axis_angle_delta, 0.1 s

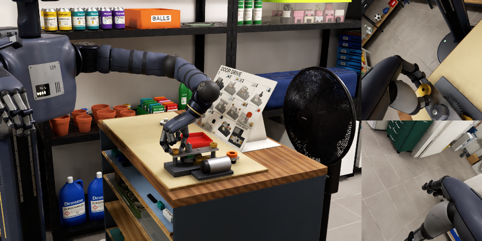R 455 -353 306, 0 0 -100, 100 0 0, 96, tips 15 -12 123, 21 106 124, 4 106 125, -13 107 122, -28 104 102. L 513 181 93, 0 0 -100, 72 69 0, 17, tips 14 -29 124, 23 -62 125, 6 -62 124, -10 -43 56, -22 -41 51. Base. Camera 1283 -882 590, -55 78 -29, 82 58 0

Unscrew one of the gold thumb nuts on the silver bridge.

right position: 0.0 0.0 0.0
left position: -0.1 -0.1 0.0; rotation: 0.00 0.00 1.00 4.5; gripper: 0.2; thumb: 0.5 -2.3 -0.8; index: -0.1 0.9 -0.3; middle: -0.1 0.8 -0.4; ring: 0.0 0.0 0.0; little: 0.1 0.1 0.1
base: 0.0 0.0 0.0
